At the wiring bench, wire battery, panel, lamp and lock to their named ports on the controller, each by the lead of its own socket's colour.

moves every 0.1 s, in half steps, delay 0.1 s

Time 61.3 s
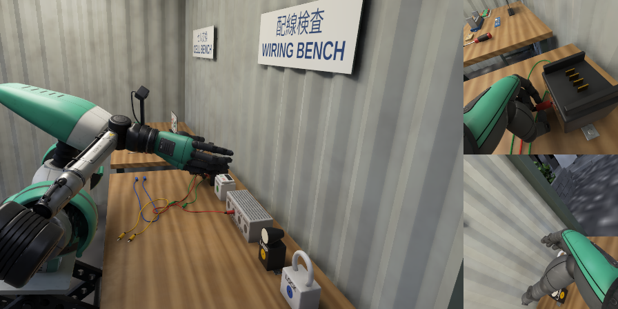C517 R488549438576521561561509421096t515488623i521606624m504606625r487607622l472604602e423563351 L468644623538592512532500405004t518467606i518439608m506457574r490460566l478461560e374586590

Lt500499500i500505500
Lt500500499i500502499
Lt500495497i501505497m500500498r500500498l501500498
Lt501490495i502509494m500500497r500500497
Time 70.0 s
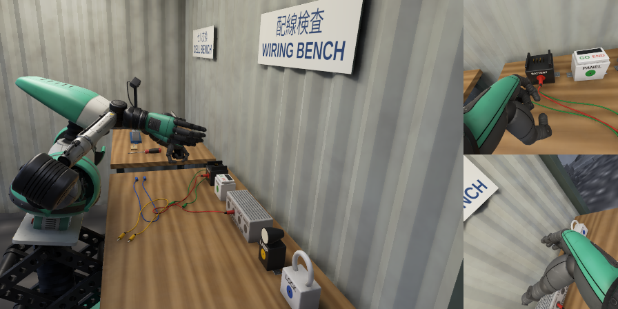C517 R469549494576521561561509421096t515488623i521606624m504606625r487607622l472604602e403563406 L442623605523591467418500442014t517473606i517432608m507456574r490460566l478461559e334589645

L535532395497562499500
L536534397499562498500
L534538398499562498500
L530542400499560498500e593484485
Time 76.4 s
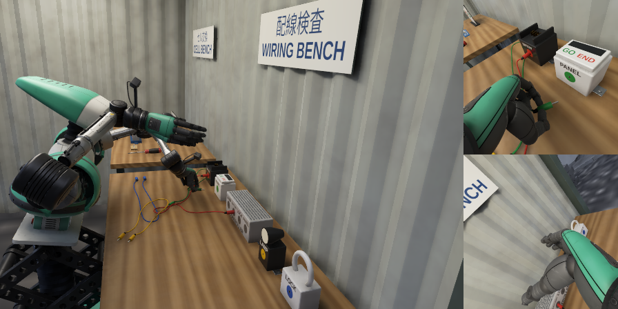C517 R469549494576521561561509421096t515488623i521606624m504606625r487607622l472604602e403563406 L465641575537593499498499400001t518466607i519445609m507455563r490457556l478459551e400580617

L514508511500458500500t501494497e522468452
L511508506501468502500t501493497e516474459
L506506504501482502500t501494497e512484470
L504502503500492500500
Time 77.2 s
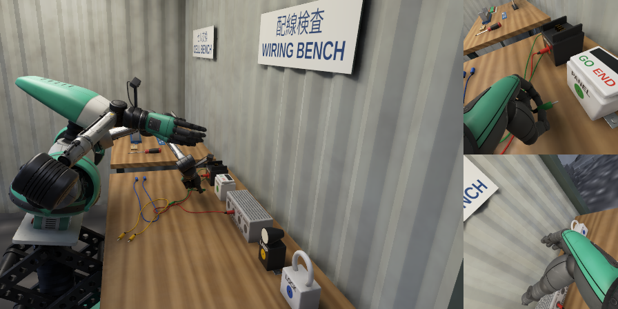C517 R469549494576521561561509421096t515488623i521606624m504606625r487607622l472604602e403563406 L469643578535593512532500405001t518466606i519445609m507455563r490457556l478459551e406574606

hold
L499500498
L501500497
hold
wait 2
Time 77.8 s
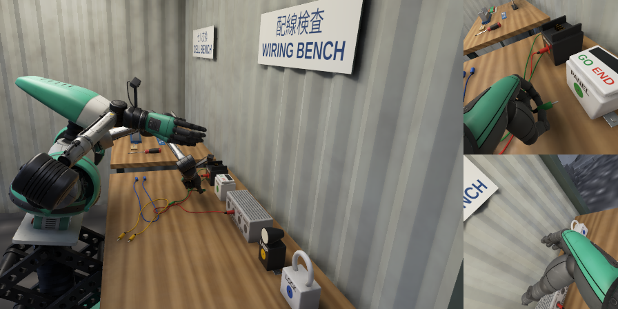C517 R469549494576521561561509421096t515488623i521606624m504606625r487607622l472604602e403563406 L469643578535593512531500405001t518466606i519445609m507455563r490457556l478459551e406574605

L519500513
L539500526
L547502529500502500500
L539502522
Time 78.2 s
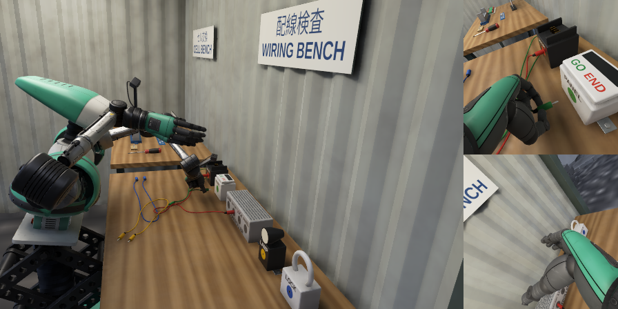C517 R469549494576521561561509421096t515488623i521606624m504606625r487607622l472604602e403563406 L475644581534593511531500405001t518466606i519445609m507455563r490457556l478459551e407575605

L523500511t500492496i501508495
Lt500494497i501506496
hold
Lt501494497
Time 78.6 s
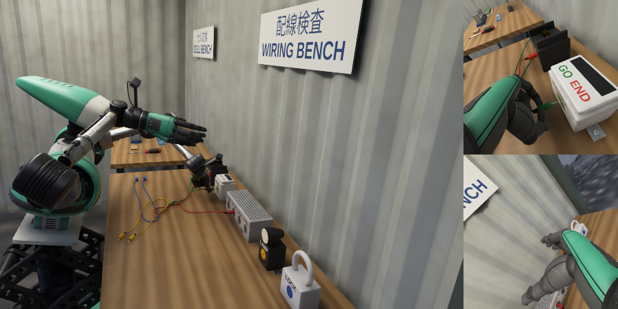C517 R469549494576521561561509421096t515488623i521606624m504606625r487607622l472604602e403563406 L478644583535593511531500405001t518466606i519445609m507455563r490457556l478459551e407576604

hold
L502500499
L504498498
L505498497
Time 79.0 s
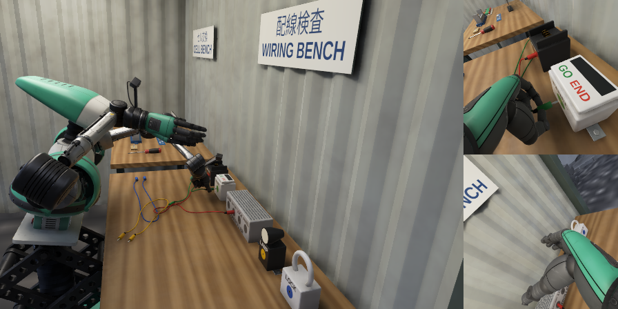C517 R469549494576521561561509421096t515488623i521606624m504606625r487607622l472604602e403563406 L478644583535593511531500405001t518466606i519445609m507455563r490457556l478459551e407576604

L507498501
L511500504
L511500506
L508500503
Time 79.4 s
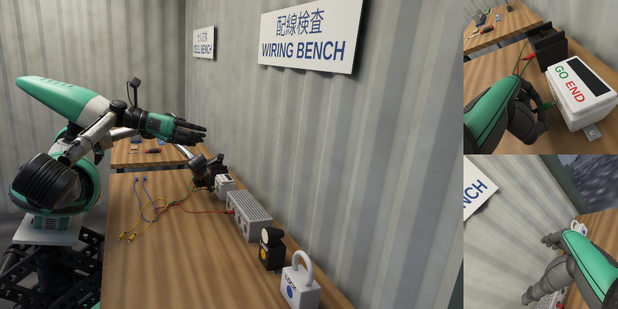C517 R469549494576521561561509421096t515488623i521606624m504606625r487607622l472604602e403563406 L480644583534593511531500405001t518466606i519445609m507455563r490457556l478459551e408576603

L505498502i502507496
Lt501492496i502509495
Lt502491496i502510495
Lt501490495i501511494
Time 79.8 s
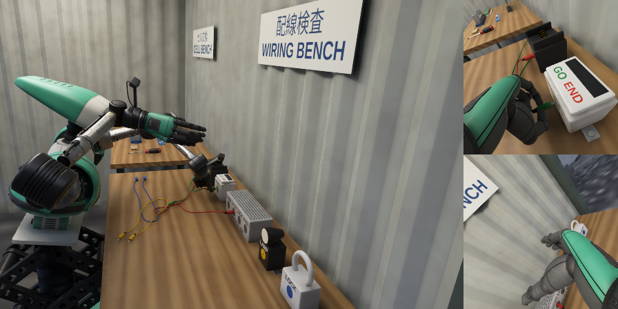C517 R468549494576521561561509421096t515488623i521606624m504606625r487607622l472604602e403563406 L480644583535593511531500405001t518465606i519445609m507455563r490457556l478459551e408576603

Lt502486493i502514491m500500501
Lt503479487i504521484r500500501
L507500501500498500500t504476484i506523482
L512500503500494500500t504475483i506524481r499500500
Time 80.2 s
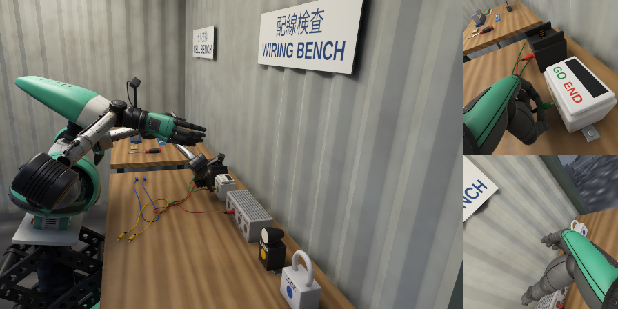C517 R469549494576521561561509421096t515488623i521606624m504606625r487607622l472604602e403563406 L480644583535593511531500405000t517465606i519445608m507455563r490457556l478459551e408576603

L519498502500490500500r500500499
L521498503500486500500m500500499
L524498504500484500500
L525500506499488498500
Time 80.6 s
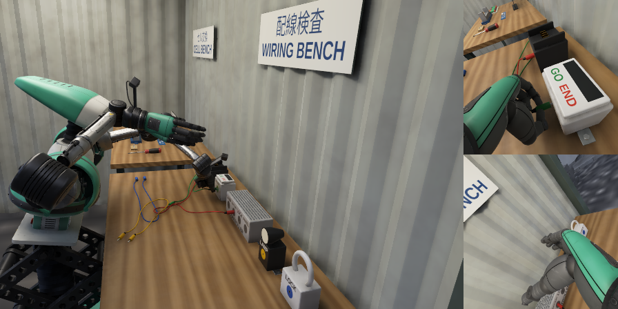C517 R468549494576521561561509421096t515488623i521606624m504606625r487607622l472604602e403563406 L482644583533593514538500407000t516464606i518444609m507455563r490457556l478459551e410578600

L526500508499494498500
hold
hold
hold
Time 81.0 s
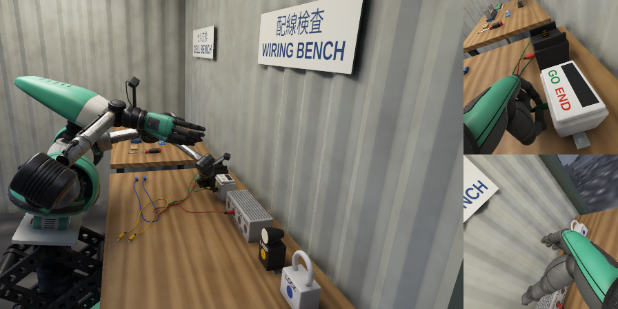C517 R468549494576521561561509421096t515488623i521606624m504606625r487607622l472604602e403563406 L483644584533593515541500409000t514464605i518444609m507455562r490457556l478459551e411579597

L515500508
L515500513
L514500511500498500500
L515500508500500500500
L509500505500508500500
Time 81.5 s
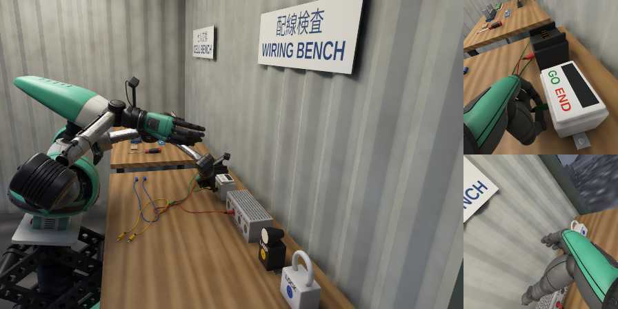C517 R468549493576521561561509421096t515488623i521606624m504606625r487607622l472604602e403563406 L483644584533593515541500409000t514464605i518444609m507455562r490457556l478459551e411579598

L501500502500516500500
L496500502500516500500
L496500502500512500500
L496500502
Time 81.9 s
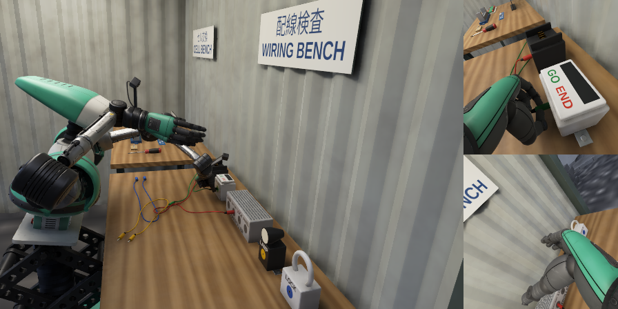C517 R469549494576521561561509421096t515488623i521606624m504606625r487607622l472604602e403563406 L483644584534593512534500406000t515464606i519445609m507455562r490457556l478459551e409578600

hold
Lt504479486i505521484l500499500
Lt503483490i504518488m500499498r500499498l500499499
Lt502487493i503514491
Rm500499500 Lt502488494i503513492m500500499r500499499
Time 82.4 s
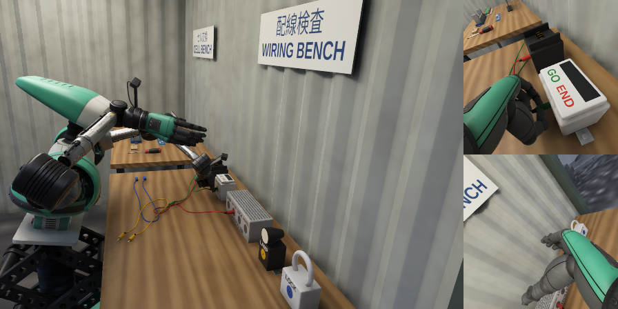C517 R469549494576521561561509421096t515488623i521606624m504606625r487607622l472604602e403563406 L483644584534593512532500405000t516465606i519445609m507455562r490457556l478458550e409577601

Ri498500500m500485500r500492501l500499501 Lm500500501
Ri496500500m500453485r500462496l502480507
Ri495500500m501445465r502437471l505448498
Rm502457453r502446450l507437471 Lt501487493r500501501l501500501
